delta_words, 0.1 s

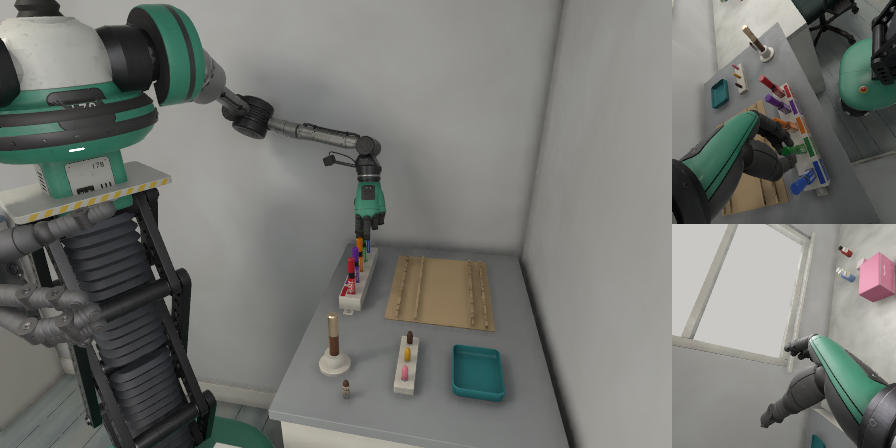R -225 175 336, 97 -17 15, 20 31 -93, 96, tips 15 -12 123, 21 106 124, 4 106 125, -13 107 122, -28 104 102. L 54 496 1022, 2 96 28, 7 -28 96, 8, tips 19 -35 124, 25 -60 126, 5 -56 124, -10 -41 58, -22 -41 52. Base. Camera 610, -2 42 91, 100 4 0

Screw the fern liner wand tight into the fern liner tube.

R left 1 L left 1 tipaway 0 open 1t502501500i500499500m500499500r500501501l500501501 B500500500
